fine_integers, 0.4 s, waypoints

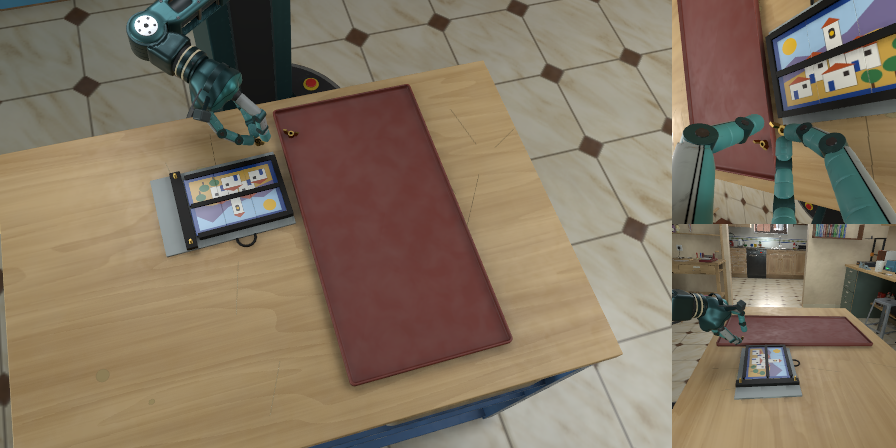R 327 -232 64, 55 25 -80, -72 -34 -61, 17, tips 0 -33 152, 8 4 153, -8 4 153. Base. Camera 907 -517 1028, -32 29 -90, 58 81 5
32712,-23197,6376,-21614,13679,-4750,1744,0,-3322,15228,775,448,15335,-770,445,15278,0,0,0

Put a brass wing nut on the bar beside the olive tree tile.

28851,-34530,6405,-20932,14696,-5248,252,0,-3349,15197,192,57,15014,-131,80,14917,-2,2,1
